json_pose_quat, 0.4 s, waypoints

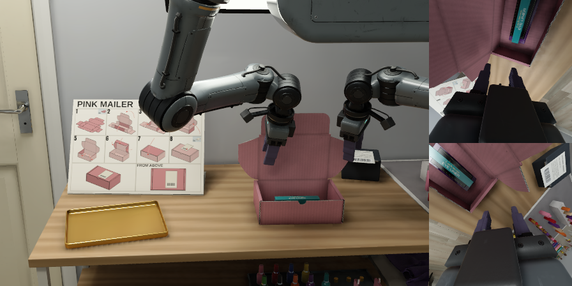R 426 -146 189, 34 -10 -93, 75 -57 34, 47. L 428 84 183, 38 12 -92, -93 6 -37, 43. Base. Camera -871 299 655, 95 -5 -32, -5 -100 0
{"right": {"position": [0.426, -0.146, 0.189], "rotation": [0.125, 0.877, 0.445, 0.133], "gripper": 0.047}, "left": {"position": [0.428, 0.084, 0.183], "rotation": [0.182, -0.678, 0.707, -0.088], "gripper": 0.043}, "base": [0.000, 0.000, 0.000]}

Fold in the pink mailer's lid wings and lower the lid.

{"right": {"position": [0.472, -0.127, 0.231], "rotation": [0.068, 0.767, 0.636, 0.042]}, "left": {"position": [0.479, 0.122, 0.231], "rotation": [0.076, -0.695, 0.715, -0.026]}}
